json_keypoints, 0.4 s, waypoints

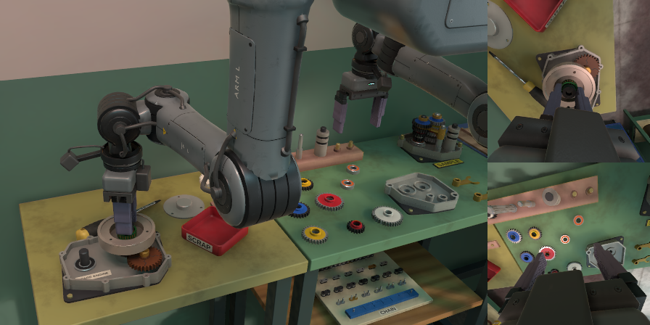R 428 -221 156, 0 0 -100, 0 -100 0, 94. L 320 349 91, 0 0 -100, -90 44 0, 28. Base. Camera -480 511 682, 78 -38 -50, -41 -91 5
{"right": {"points": [428.1, -220.9, 276.2, 428.0, -163.9, 156.2, 428.0, -277.9, 156.2]}, "left": {"points": [320.3, 349.4, 211.4, 298.7, 359.9, 91.4, 342.2, 338.8, 91.5]}, "base": [0.0, 0.0, 0.000]}

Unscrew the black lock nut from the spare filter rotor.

{"right": {"points": [428.4, -220.7, 276.3, 428.4, -163.6, 156.3, 428.4, -277.6, 156.3]}, "left": {"points": [320.5, 350.1, 213.0, 294.4, 362.6, 93.0, 346.6, 337.5, 93.0]}, "base": [0.0, 0.5, 0.000]}
